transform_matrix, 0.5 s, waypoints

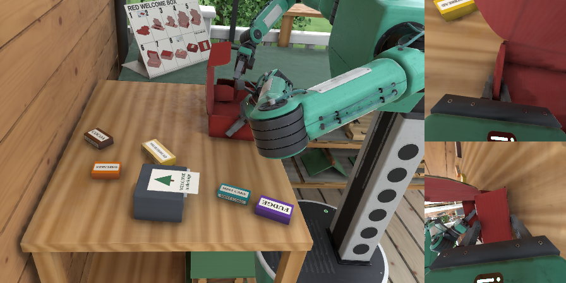R 437 -212 74, 28 76 -59, -3 -61 -79, 70. L 465 73 29, 58 -3 -82, -5 -100 0, 11. Base. Camera 571 1011 605, -5 -83 -55, -100 0 8
right matrix: 0.960 -0.027 0.280 0.437 -0.237 -0.609 0.757 -0.212 0.150 -0.792 -0.591 0.074; gripper: 0.070
left matrix: 0.816 -0.051 0.576 0.465 -0.041 -0.999 -0.030 0.073 0.577 0.001 -0.817 0.029; gripper: 0.011
base: 0.000 0.000 0.000

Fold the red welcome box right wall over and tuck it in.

right matrix: 0.955 -0.024 0.296 0.440 -0.255 -0.581 0.773 -0.198 0.153 -0.814 -0.561 0.075
left matrix: 0.800 -0.049 0.599 0.465 -0.043 -0.999 -0.026 0.074 0.599 -0.005 -0.801 0.021
